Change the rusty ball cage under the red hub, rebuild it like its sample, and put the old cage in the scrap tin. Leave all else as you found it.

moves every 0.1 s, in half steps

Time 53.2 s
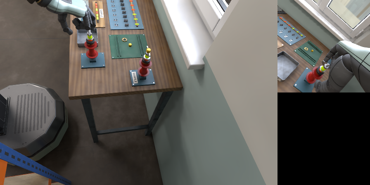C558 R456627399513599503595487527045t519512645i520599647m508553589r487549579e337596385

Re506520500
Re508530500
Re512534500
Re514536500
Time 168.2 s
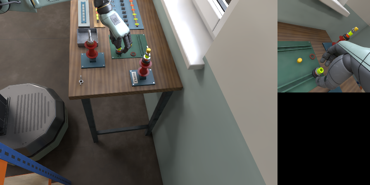C558 R493658413500600500577500436046t519524649i531589650m509589650r486549579e387600400

R500552500
R500542500
R500526502
R500512500
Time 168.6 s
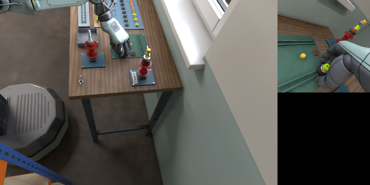C558 R493666413500600500577500436046t519524649i531589650m509589650r486549579e387600400

R500504500
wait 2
Rt500504500i499498500m500497500
Rt500507500i499494500m500493500
Rt500510500i500491500m499500500
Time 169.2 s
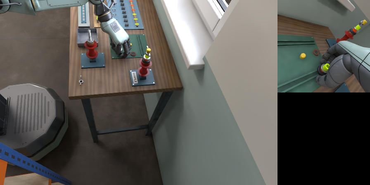C558 R494666413500600500577500436039t519528649i530585650m509587650r486549579e387600400

Rt500505500i500490501m500501500
Rt500499500i500496501
Rt500501500i500499500m500499500
Rt501508499i500498499m500495499r500500499
